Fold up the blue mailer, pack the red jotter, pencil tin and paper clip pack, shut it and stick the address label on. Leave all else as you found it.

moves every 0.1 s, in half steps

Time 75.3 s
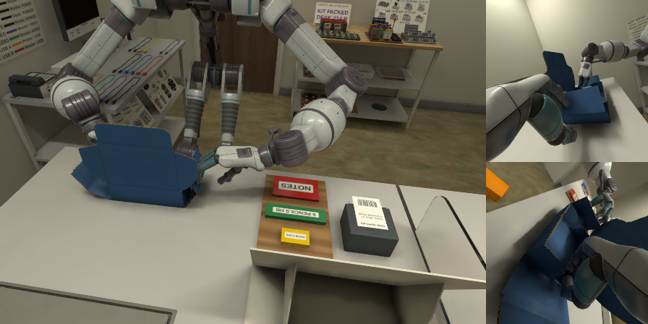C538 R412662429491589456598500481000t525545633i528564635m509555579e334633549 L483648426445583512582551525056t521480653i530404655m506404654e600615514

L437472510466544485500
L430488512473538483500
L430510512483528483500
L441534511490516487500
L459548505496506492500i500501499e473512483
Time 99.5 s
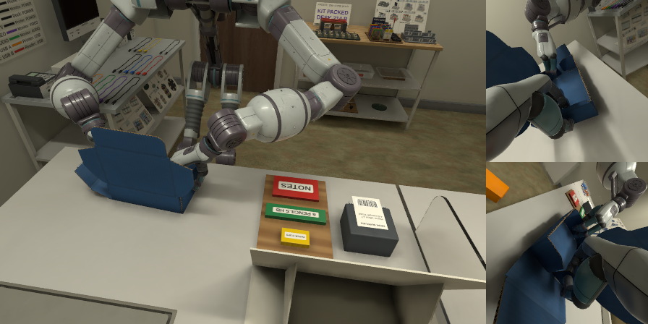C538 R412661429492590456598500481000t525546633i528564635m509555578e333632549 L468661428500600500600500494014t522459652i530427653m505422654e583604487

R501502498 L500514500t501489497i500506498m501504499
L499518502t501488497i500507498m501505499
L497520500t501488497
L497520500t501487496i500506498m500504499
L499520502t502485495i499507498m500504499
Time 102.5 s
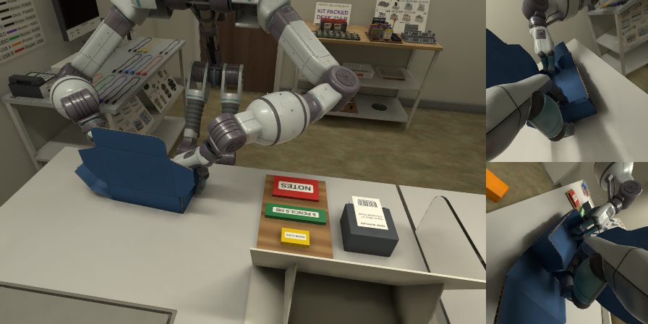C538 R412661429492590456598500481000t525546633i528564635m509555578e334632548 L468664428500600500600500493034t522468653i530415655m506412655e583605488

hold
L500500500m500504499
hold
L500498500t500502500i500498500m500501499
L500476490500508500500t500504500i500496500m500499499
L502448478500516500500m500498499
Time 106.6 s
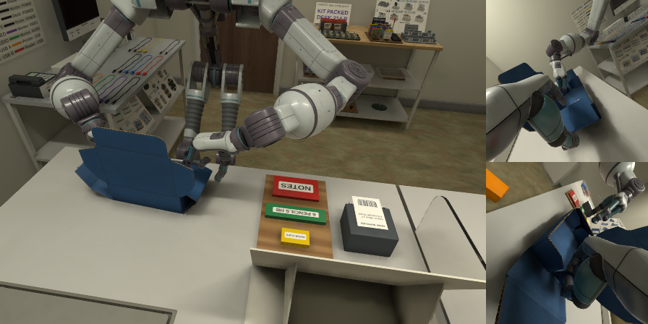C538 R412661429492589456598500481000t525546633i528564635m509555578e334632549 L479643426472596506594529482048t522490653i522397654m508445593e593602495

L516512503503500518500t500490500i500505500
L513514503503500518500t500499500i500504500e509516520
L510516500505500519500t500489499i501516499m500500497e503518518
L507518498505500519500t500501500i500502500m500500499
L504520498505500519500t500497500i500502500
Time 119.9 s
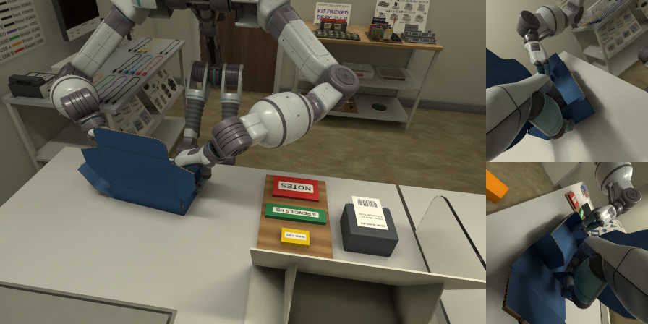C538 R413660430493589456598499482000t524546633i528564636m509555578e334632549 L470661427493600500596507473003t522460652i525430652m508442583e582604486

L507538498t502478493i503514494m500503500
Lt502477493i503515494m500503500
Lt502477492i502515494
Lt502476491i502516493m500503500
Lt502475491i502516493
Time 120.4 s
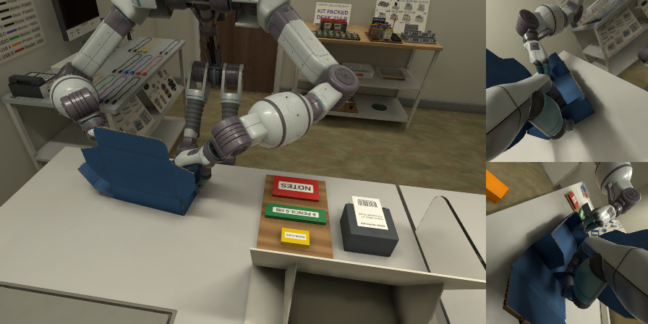C538 R413660430493589456598499482000t524546633i528564636m509555578e334632549 L470661427494600500596506473003t522460652i525432652m508440582e582604486

Lt502474491i503517493
Li503517492m500503501
Lt503473490i504518492
Lt503472490
Lt503471489i503519491
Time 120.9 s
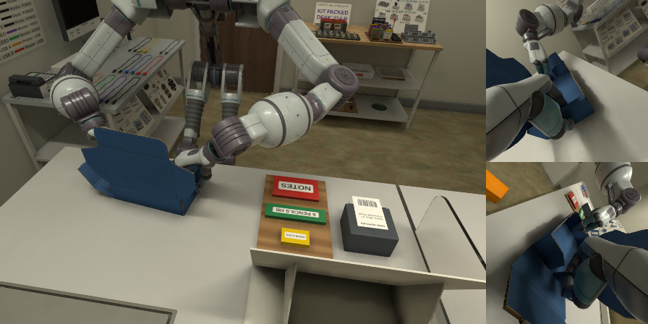C538 R413660430493589456598499482000t524546633i528564636m509555578e334632549 L470661427494600500596506473002t522459651i528433652m508439582e582604486

L507538498t503470489i501520490m500503500
L506540499t503470488
L505544497
L504548498
L504550498505498507500
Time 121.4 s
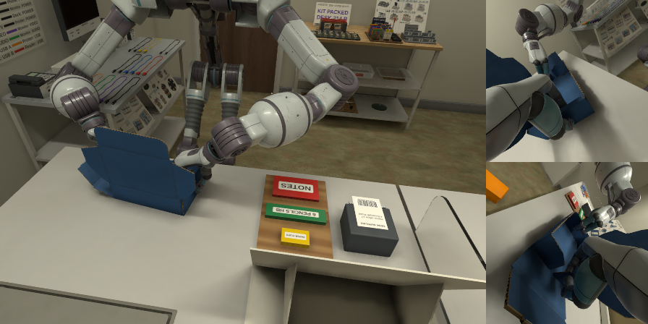C538 R413660430493589455598499482000t524546633i528564636m509555578e334632548 L470661427494600500596506473002t522459651i526434651m508439581e582604486

Ri505480484 L504554498
hold
hold
Lt502478493i502513494m500502500
L507554498t501493499i501504499m500500501
Lt500501500i500499500
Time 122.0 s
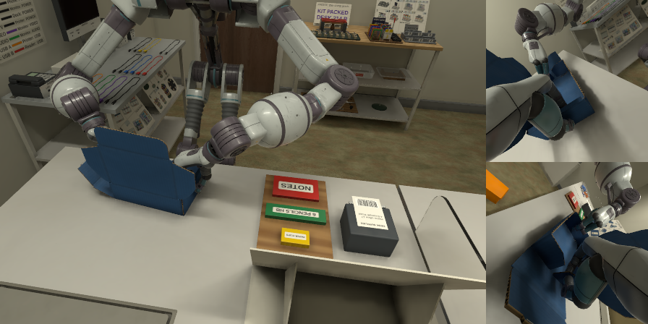C538 R413660430493589455598499482000t524546633i528564635m509555578e334632548 L469661427494600499596506473004t522462652i526435651m508439580e581605486

hold
Lt500498499i500498500
Lt500497499i500499500m500500502
Lt500499500i499495501m500500503
Lt500502500i498488502m500502509
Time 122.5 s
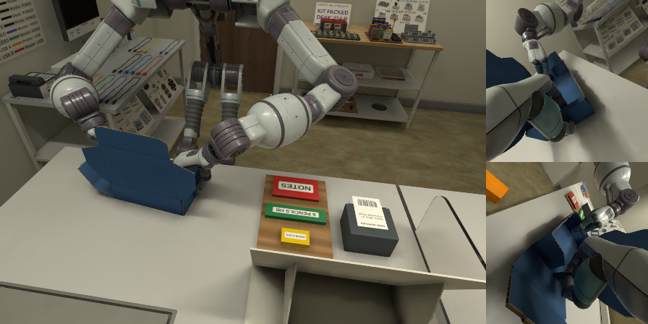C538 R413660430493589455598499482000t524546633i528564635m509555578e333632549 L469662427493600499596506473011t522466652i525429652m508441578e581605487

L513546497t499503501i497484503m500505511
Lt499503501i497484503m500503512
Lt499503501i497488502m500502518
Lt500501500i498492500m500502517
Li499497500m500501518
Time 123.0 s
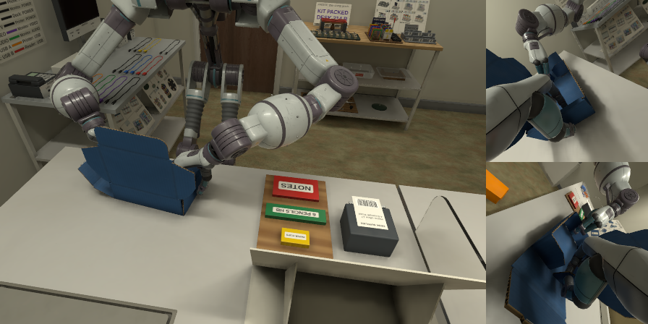C538 R413660430493589455598499482000t524546633i528564635m509555578e334632549 L469662427492600499596507473024t521470653i522408655m509444581e582605487

Lt500499500i499500500m499500518
L511546499i500505500m499502523
L511540499i501507499m499501524
L513536497m499499524
L509520495m500498513
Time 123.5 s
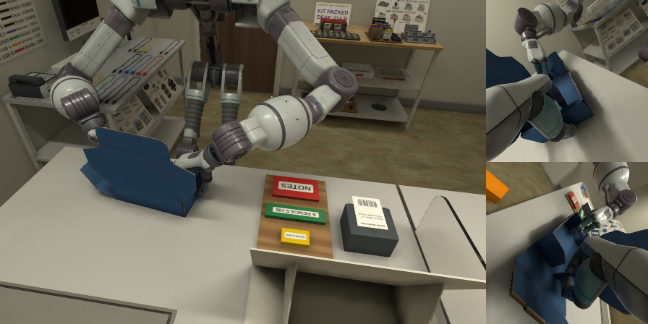C538 R413661430493589456598499482000t523546633i528564635m509555578e334632549 L470664427493600500596507473022t521471653i522413654m508443598e582606487

L509510495m500500511
L507508498m500501509
L507508498t501498500m500502508
L507502498m500503506
L507498498m500503501
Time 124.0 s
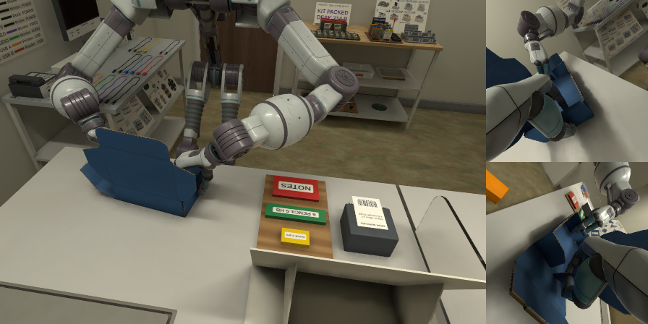C538 R413661430493589456598499482000t523546633i528564635m509555578e334632549 L470661427492600501596508474020t522470654i523414654m508444605e582605487

L507494498t500498499m500503498
L504492498t500497499m500502493e506490499
L504488498t500493499i500505500m500501490
L503486500m500500491
Li501504499
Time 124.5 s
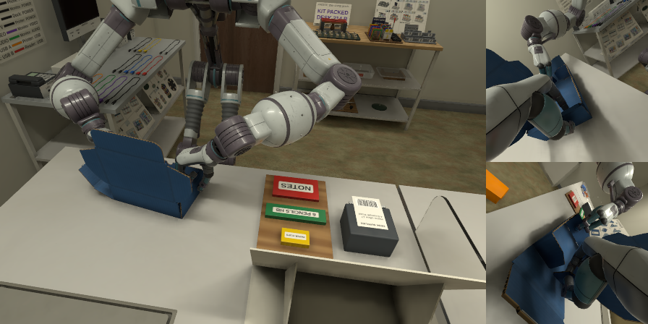C538 R413661429493589456598499482000t524546633i528564635m509555578e334632549 L471658427492600502596509474012t522463652i523417655m508445594e583603487

Lt500505501i500499500
L500502500t500507501i500497501
Li499497501
hold
Lt500501500
Lt500497500i500502500
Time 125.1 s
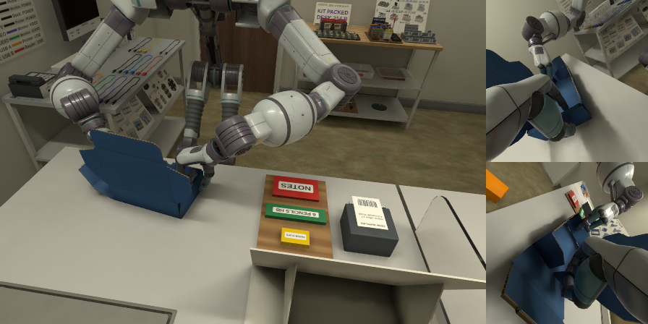C538 R413661429493589456598499482000t524546633i528564635m509555578e334632549 L471658427491600502596509474020t522470653i522414655m508445593e583603487

R500504500 Lt499493500
R500506500 Lt499494500
R500508500 Lt500495500
Lt500495500
R500508500 L500506500
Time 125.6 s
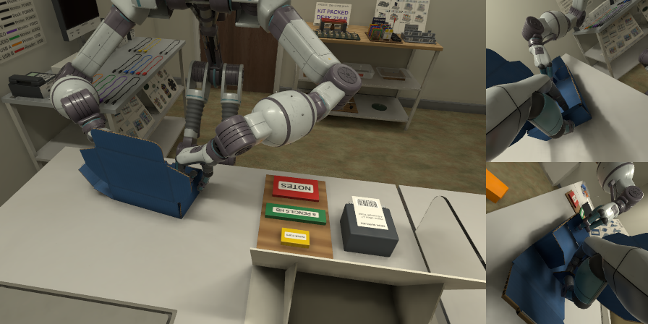C538 R413661429493589456598499482000t524546633i528564635m509555578e334632549 L471658427491600502596509474012t521463654i522415655m508445593e583603487

L500510500t501494498i502510498m500500499
L500514500t502482494i503523494m500500496
L498514499t504470488i506533488
R498508499 L500516500t504466486i505529488m500500496
L500516500t503468486i503518492m500500496
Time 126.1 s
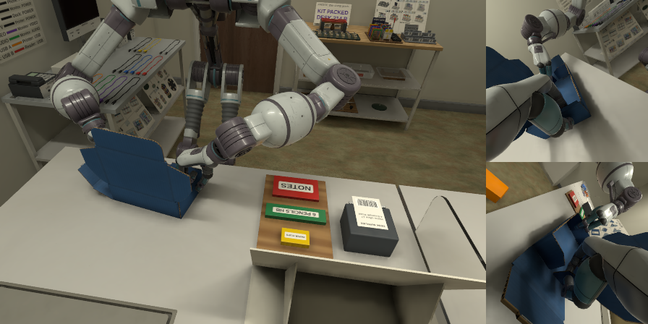C538 R413661430493589456598499482000t524546633i528564635m509555578e334632549 L471659427491600502596509474000t522456651i525432651m508444588e583604487

L499520502
R501510498 L497522500t504470487m500500496
L497526500t504472488i504522490m500500496
L496528502
R500510497 L496532502m500500496
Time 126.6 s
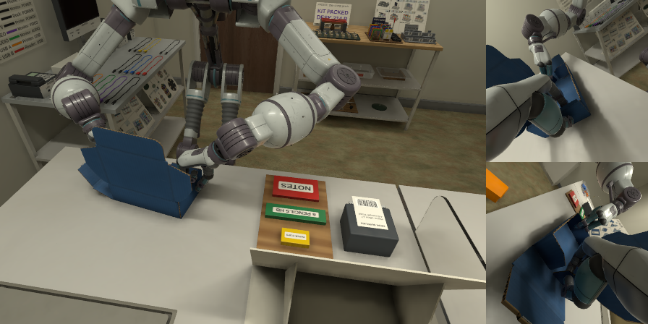C538 R413661430492589455598499481000t524546633i528564635m509555578e334632549 L471660426491600501596509475000t523453651i530431652m509444582e583604487

L496534505
L496538507
R500512497 L496542507
hold
hold
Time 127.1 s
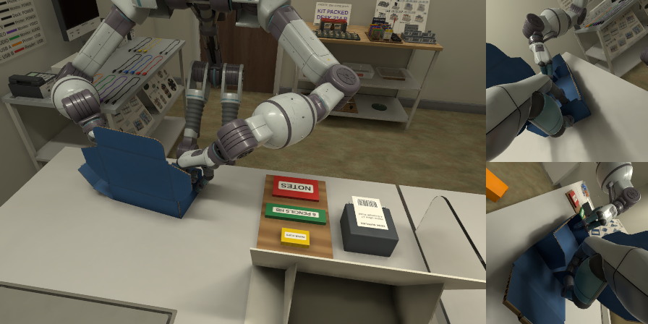C538 R413662430492589455598499481000t524546633i528564635m509555578e334632549 L472660426491600501596509475000t524453650i532430652m509444580e583604487

hold
L496542505t501486496i497513495
Lt501500500i500501500
L496542505t500501500i501500500
Li501499500
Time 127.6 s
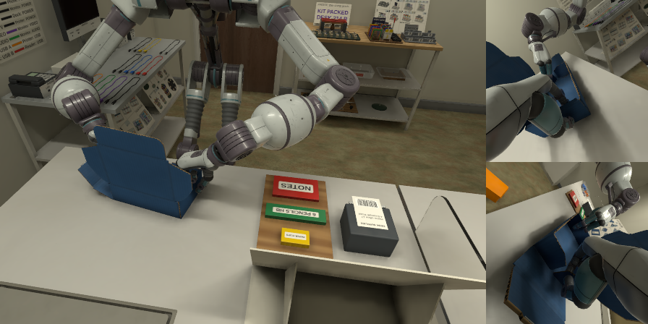C538 R413662430492589455598499481000t524546633i528564635m509555578e334633549 L471662426491600501596509474000t524457651i532430652m509443576e582605487

Lt501498499i501498500m500500503
Lt500499499i500497500m500502504
Lt500505500i499492501m500502507
L503530503t498513501i495486502m500502513
L503524503t498516502i493486502m500502517
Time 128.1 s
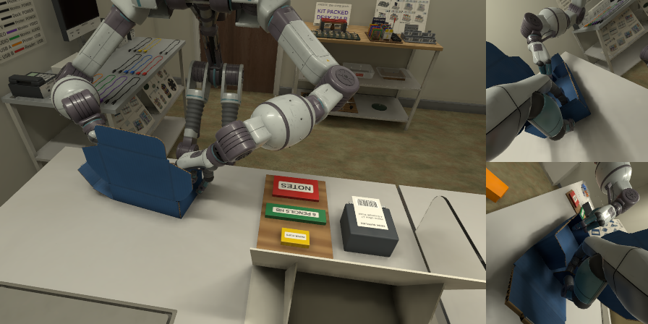C538 R413662430492589455598499481000t524546633i528564635m509555578e334633549 L471662426490600501596509474008t523462651i531422653m509445576e583605488

R498506496 L504520501t498511502
L502518501t499504501i496496501m500499515
L499514502i497498500m499498514
R501504496 L497510500i497499500m499495517
L497506500m499495517
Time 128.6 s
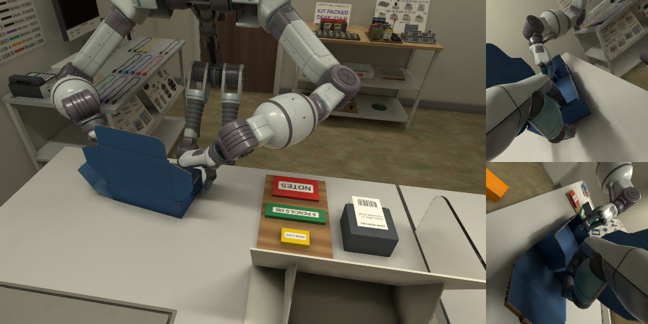C538 R413662430492589455598499481000t524546633i528564635m509555578e334632549 L472660426490599501596510474022t521473653i523412654m509447590e584604488

R500504497 L497502500m499495515
L497500500m499495512
L497494500m499495508
L497490500m500495505
L497492500m500498503
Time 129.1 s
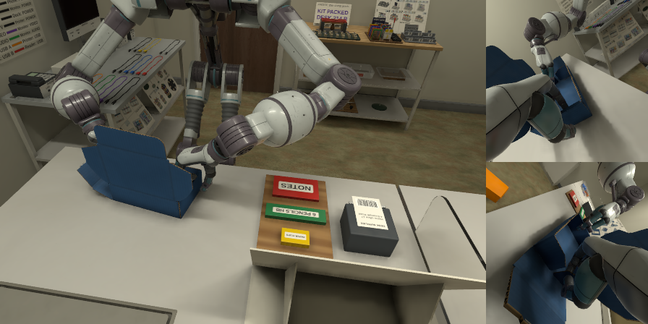C538 R413662430492589455598499481000t524546633i528564635m509555578e334632549 L471657426491600502596509474025t521472653i522412655m508442604e583603487

Lm500502495
R500502500 Lm500504492
hold
Rt502515493i504484489 L500502500m500501496
Rt500505498i501494497 L500506500m500501497
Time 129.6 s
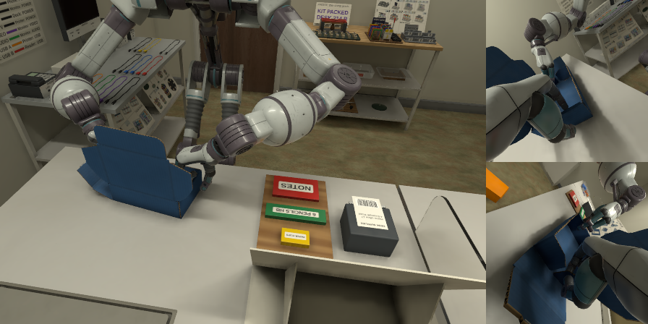C538 R413662429492589456598499482000t524546633i528564635m509555578e334632549 L471656426491600502596509474024t521472653i522412654m508444597e583603487

Rt500499500i500501500 L500510500m500501497
L500512500m500501497
Rt500499500i500501500 L500512500
Rt500499500i500501500 L500512500m500501498e501498498
R500498500t500497500i500503500 L500510500
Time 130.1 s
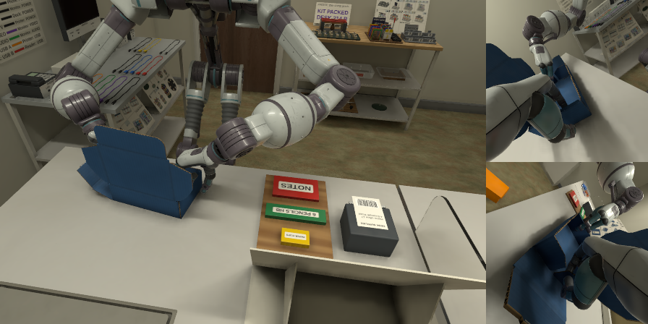C538 R413662430492589456598499482000t524544633i528566636m509555578e334632549 L471659426491600502596509474023t521472653i522412654m508445593e583604487

R500478503507504498500t500492501i499509500m500499504 L502508501
R501454508517510496500t500490500i498513500m500499507
R501430514525512492500t500490501i498512500m500501509 Lm500500501
R499418520530512486500t500496500m500500508
R488414524532510474500m500500507
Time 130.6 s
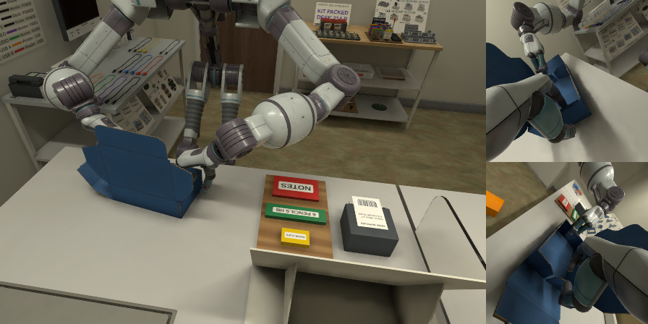C538 R413648433495596471596497473014t524533634i526580636m509555588e332628543 L471659426491600502596509474023t521472653i522412654m508446592e583604487

R476422527530506463500t500502499m500499505 L500506500m500500502
R473436527526502459500t500502499 L500506500
R475452524520500462500
R483474514513500477500
R493492505506500489500
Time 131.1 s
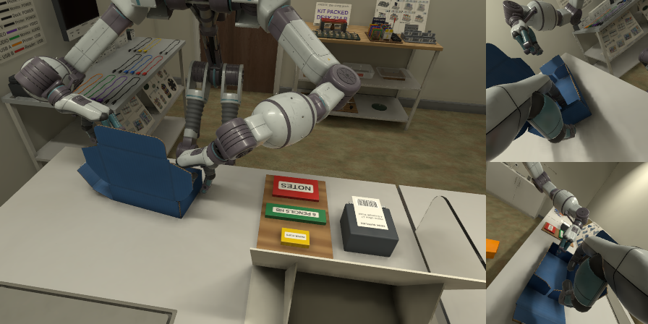C538 R408633441524597490591474468012t524535633i526581636m509554592e329626546 L471659426491600502596509474023t521472653i522412654m508446592e583604487

R500500500
Lm500500502
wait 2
Lm500500503
hold
R502498501
R500496503
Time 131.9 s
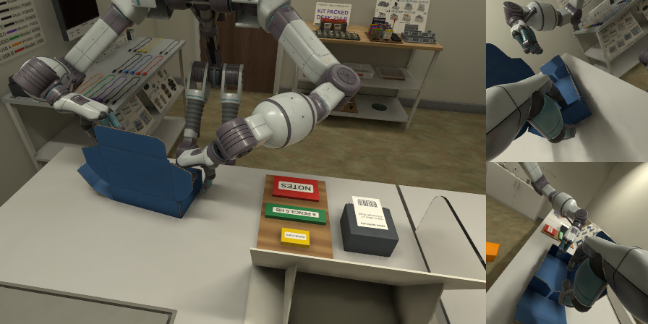C538 R408632441525596491591473468012t524535633i526581636m509554592e329626547 L471659426491600502596509474023t521472653i522412654m509446593e583604487

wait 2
R501502498
hold
Rt501500502i500501502
Rt501493510i498511512
Rt501477519i496529519
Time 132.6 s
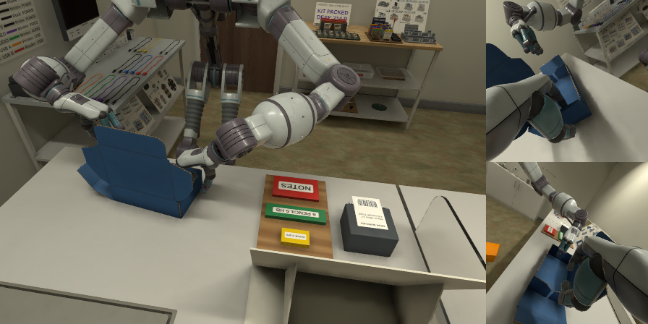C538 R408632441525596491591473468019t525531639i524588644m509554592e328626547 L471659426491600502596509474023t521472653i522412654m509446593e583604487

Rt501464518i496541514
Rt498463509i498534504
Rt498474501i500516499
Rt497487498i501507498
Rt498493498 Lm500499502
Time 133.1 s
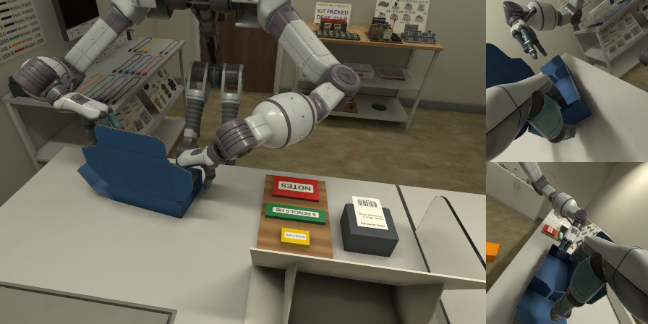C538 R408632441525596491591473468081t522489652i522627654m509554592e328626547 L471659426491600502596509474023t521472653i522412654m509446593e583604487

Rt499497499
Rt499505501i499499500
R483504504500500497500t500510501i500496500
R463510514499500494500t500513501i500494500
R448514519499500492500t500512500i500493499
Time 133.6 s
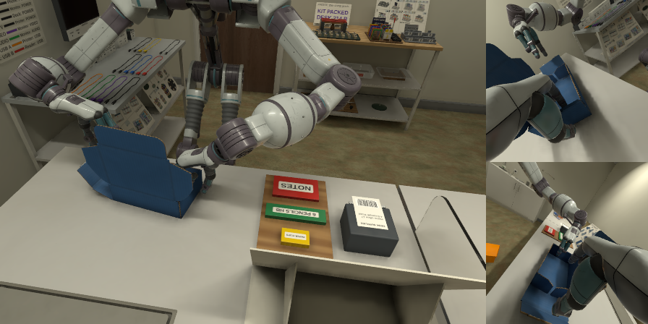C538 R404633443528596491590471468067t522498653i522618656m509554592e327626550 L471659426491600502596509474023t521472653i522412654m509445593e583604487

R442514520498500490500t500511500i500493499 Lm500500502
R441514519498500490500t500511500i500493499
R441516521498500490500t500511500i500491500
R441516521498500490500t500511500i500490500
R441516521498498490500t500510500i500489500 Lm499500502
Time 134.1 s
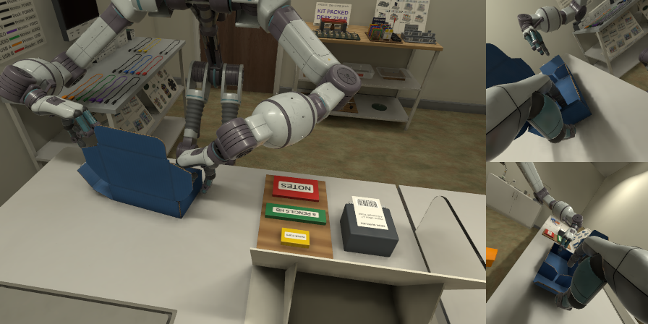C538 R388637449537592488587461469044t522515653i522604655m509554592e322627564 L471659426491600502596509474023t521472653i522412654m509446593e583604487

R439516520498498490500t500503500i500495500
R442516520499500492500t500502500i500495500
R442516520499500492500t500499500i500498500
R442514520498500490500t500511499i501488499m500500498
R446514518499500492500t500501500i500498500m500500501
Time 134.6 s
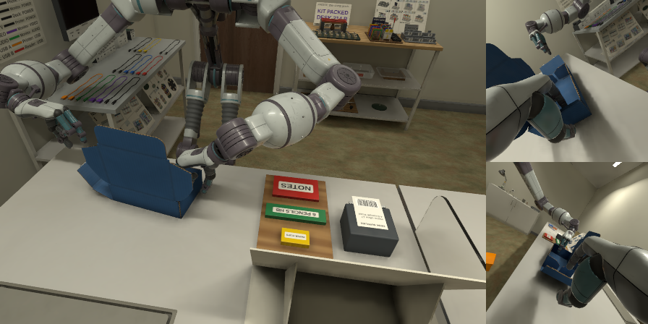C538 R373640455546588486583452471031t522522653i522593654m509554592e320627574 L471659426491600502596509474023t521472653i522412654m508446593e583604487

R456514516499500494500t500505500i500494500m499500500 Lm500500502
R472510508500500497500t500497500i499504500m500500501
R489504504
Rt500497500
Lm501500502
hold
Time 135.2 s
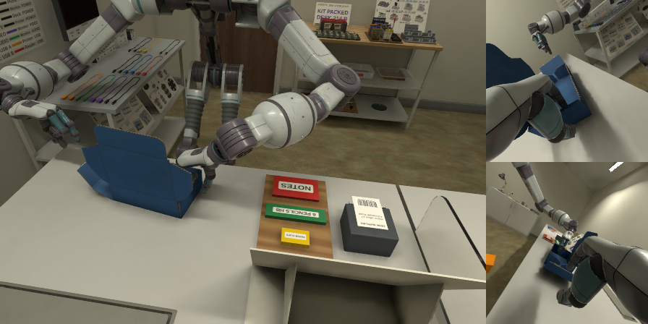C538 R368642457547587485582450471035t522520653i522596654m509554592e320627577 L471659426491600502596509474023t521472653i522412654m509446593e583604487

hold
R508530496498498493500 L500510500
R515560494496498486500 L500512500
R525576492496500486500 L500514500m499500503
R530568489496500489500 L503516500
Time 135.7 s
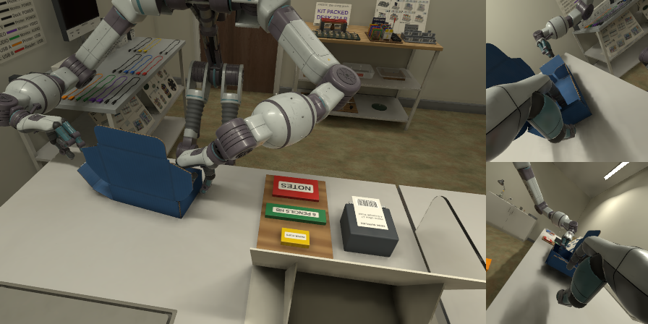C538 R372653455555582483577443473035t522520653i521596654m509554592e326633577 L471659426491600502596509474023t521472653i522412654m509446592e583604487

R547540484
R562506478500500500500
R566472477502502507500e499496479
R563456480503502513500
R561450480504500514500 Lm500500505
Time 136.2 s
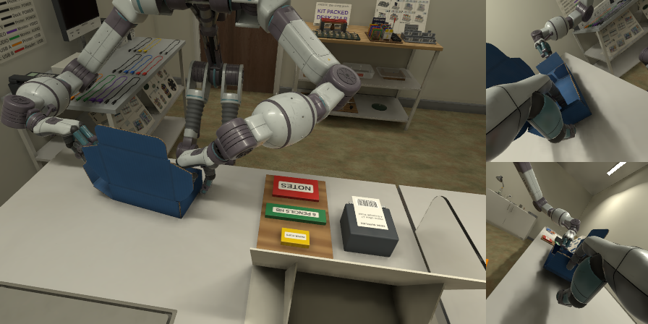C538 R388650450551585484580447472035t522520653i521596654m509554592e329636572 L471660426491600501596509474023t521472653i522412654m508446591e583604487

R563456480504500514500
R569464476504500514500
R573476477504500511500i500501501
R577490475502500507500
R576502474501500506500
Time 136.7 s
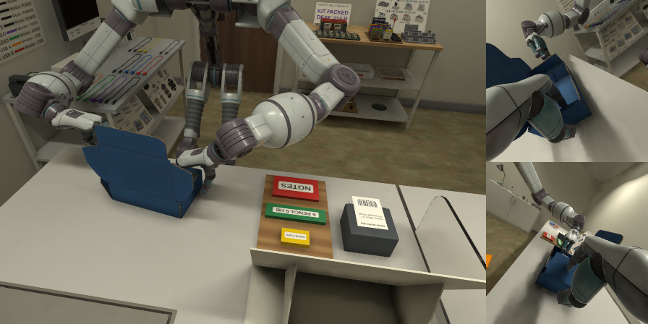C538 R406644445542590488585456471035t522519653i522596655m509554592e331634560 L471659426491600501596509474023t521472653i522412654m509446592e583604487

R572520476502500504500 Lm499499505
R563534480
R550548484500502503500
R533552488 Lm500499505
R516538493500500503500
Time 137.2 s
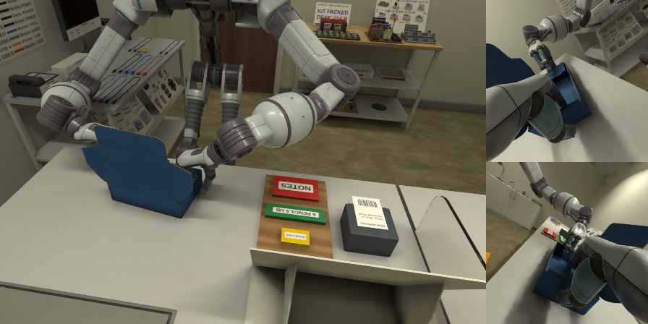C538 R419654441540591489586459470035t522519653i521596655m509554592e339639554 L471659426491600501596509474023t521472653i522412655m508446592e583604487

R507518495i500501499
hold
Ri499500499
Lm500499505
hold
hold
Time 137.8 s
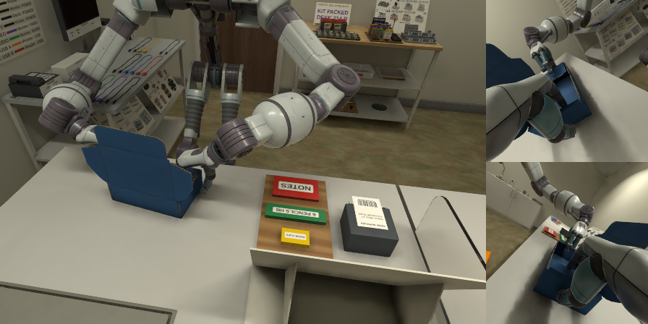C538 R420654440539591488586459470036t522519653i521597654m509554592e340640554 L471659426491600501596509474023t521472653i522412655m509446592e583604487

R500506497500498503500t500503500i500501500
R498510496499498504500t499505500
R498512496501498506500
R498510496501496506500t500504500
R499508494502498507500t500503500
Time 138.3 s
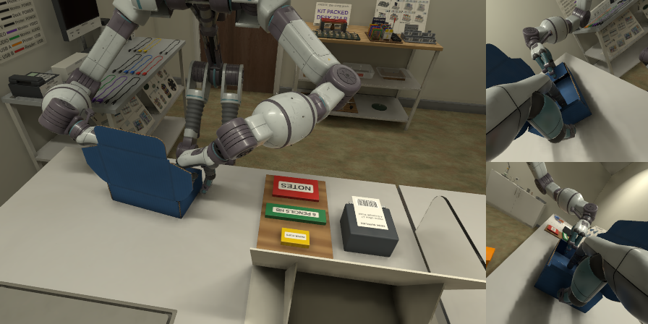C538 R419656440536593489589463472031t521524653i521598654m509554592e339639552 L471659426491600501596509474023t521472653i522412655m509446592e583604487

R500508497504500511500t500503500
R500506497504500514500t500503500
R500504497504500511500t500503500
R501504498505500512500
R497504500506500515500t500503500
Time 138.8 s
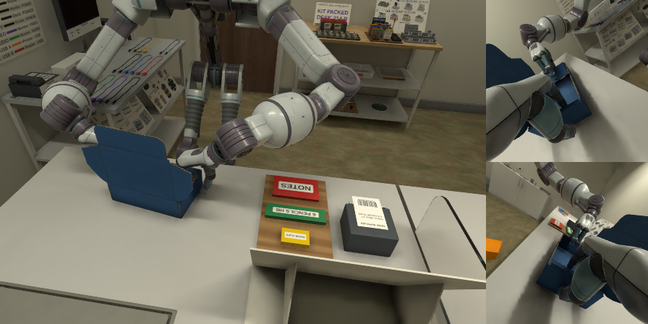C538 R419657440525597493592474471028t521528653i521598654m509554592e338637549 L471659426491600501596509474023t521472653i522412655m509446593e583604487

R497504500504500517500 Lm500500505
R498504499504500517500t500502500
R497504500504500514500t500502500
R494504498504500511500t500502500
R496504499505500512500t500502500i500500501
